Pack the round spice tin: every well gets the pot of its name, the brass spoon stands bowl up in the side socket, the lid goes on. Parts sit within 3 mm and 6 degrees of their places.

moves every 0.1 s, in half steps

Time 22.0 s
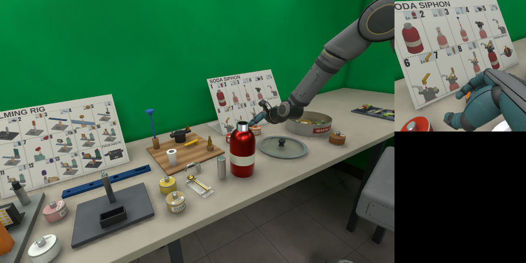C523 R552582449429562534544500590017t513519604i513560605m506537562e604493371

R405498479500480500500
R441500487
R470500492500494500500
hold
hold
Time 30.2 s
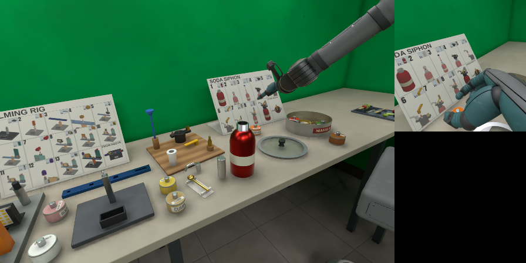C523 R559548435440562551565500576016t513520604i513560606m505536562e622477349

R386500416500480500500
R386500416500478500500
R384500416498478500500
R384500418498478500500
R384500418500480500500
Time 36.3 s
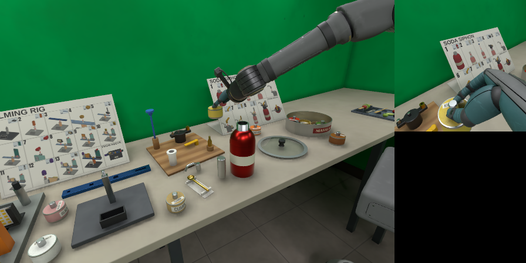C523 R515547421434561544556500583004t513526604i514549605m505538552e599489352

R607498590498524500500e530480510
R612500586498524500500
R614500584500522500500
R616500580500522500500
R618498578500522500500
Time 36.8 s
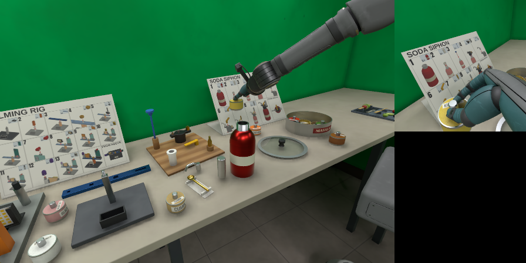C523 R538548439442561554569500573004t513526604i514549605m505538552e606485354

R620500575500524500500
R622500571500524500500
R623500567500524500500
R625498563500522500500
R627498561500522498500
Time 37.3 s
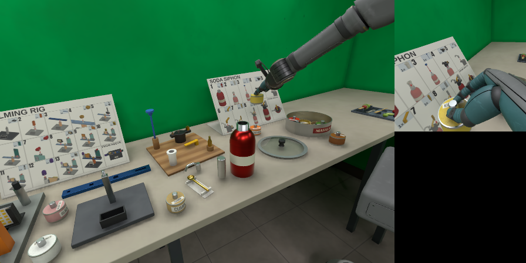C523 R561548453451561562579500562004t513526604i514549605m505538552e612482357

R629500557500522500500
R629500555500524500500
R629500551500524500500
R630500549500524500500
R632502549500524500500
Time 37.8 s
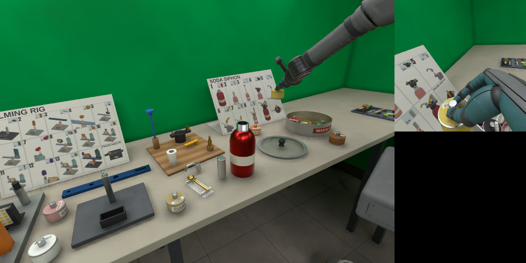C523 R591548466463561570589500547004t513526604i514549605m505538552e617481360

R632506547500522500500
R632514547500522500500
R628526547500522500500e492516534
R622542547500524500500
R610562542500524500500
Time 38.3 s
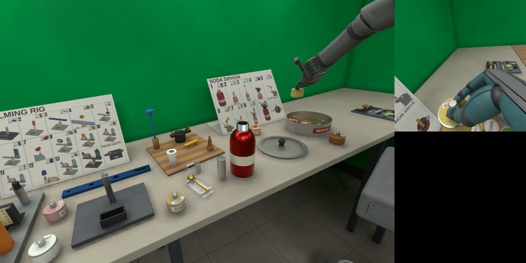C523 R619552476475561575595501532004t513526604i514549605m505538552e618483366

R594586535500522500500
R569598526498520500500
R543600516500518498500
R522580507500514500500
R508548502t503512496
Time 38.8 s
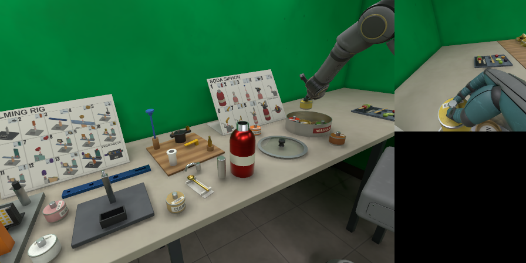C523 R633570481486561578598500518004t513526604i514549605m505538552e610494378

R504520500500504500500
hold
hold
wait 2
R500498500
hold
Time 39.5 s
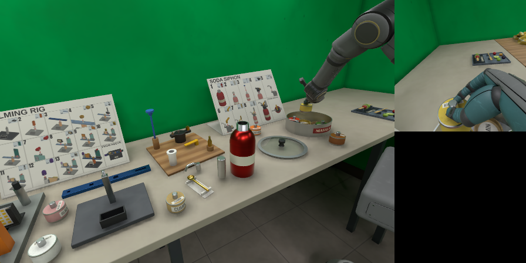C523 R633573481487561578599500516004t514527604i514549605m505538552e610495379

R498498498
hold
Rt501511497
hold
hold
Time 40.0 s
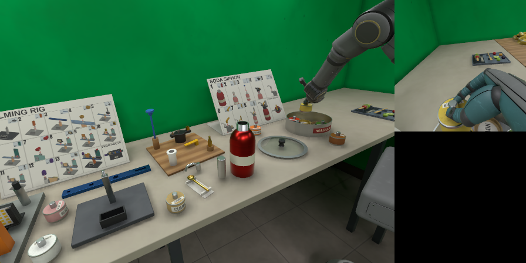C523 R633573481487561578599500516004t514526604i514549605m505538552e610495379

R502522500
R504546502
R502566502
R502572502
R500562500e475544521
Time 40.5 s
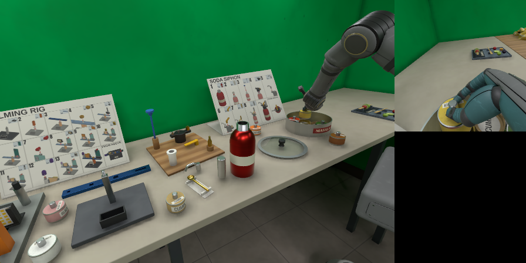C523 R633583481487561578599500516004t514526604i514549605m505538552e607501383

R500550498
R500534498
R500524500t500509497i501492497
R502514500t500503499i500497499
Rt500499500i500501500
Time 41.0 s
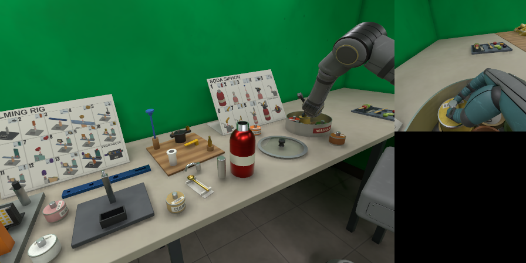C523 R633589481487561578599500516005t513526604i513549605m505538552e604507385

Ri500501500
Rt501498500i500502500
R500500500
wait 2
Rt500501500i500502500m500499502
Rt499501500m500500504
Rm500499507
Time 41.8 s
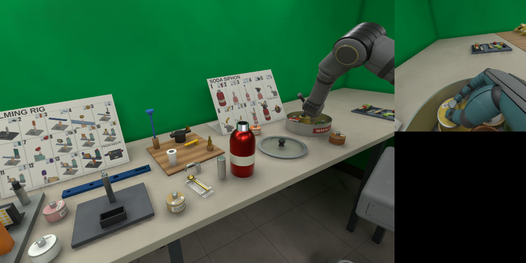C523 R633590481487561578599500516009t513524604i513553605m505537555e604507385

hold
hold
R500474500m500500502
R500446500t500497500i500503500
R500426500t500495500i500506500m500500502
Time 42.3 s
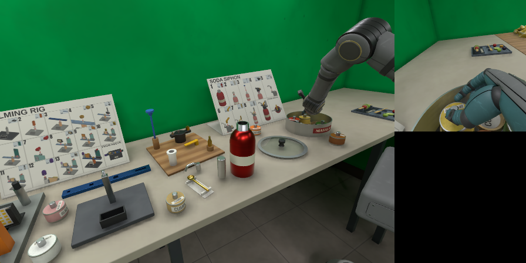C523 R633585481487561578599500516010t513523604i513555605m505537560e605504384

R500424500
R500446500i499503500
R500470502m500500501
hold
R500496502
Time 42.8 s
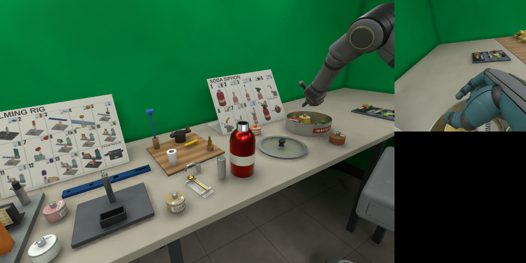C523 R633576481487561578599500516016t513519604i513559605m505537562e608498380

hold
hold
B500502499
B502510496
B504520491
B506531486
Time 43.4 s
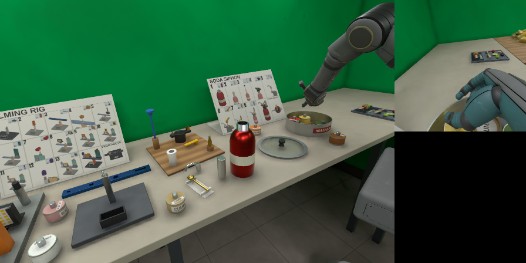C523 R632576479488561578599501515016t513519604i513559605m505537562e605498379

B508541482
B510549479
B512555476
B513560474
B514563472
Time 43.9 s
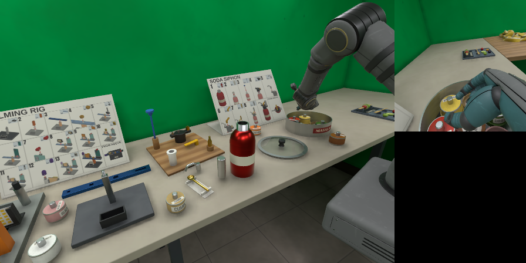C523 R619576468494561579600500507016t513519604i513559605m505537562e584498370

B514565471
B514565471
B514563472
B513559474
B511554476
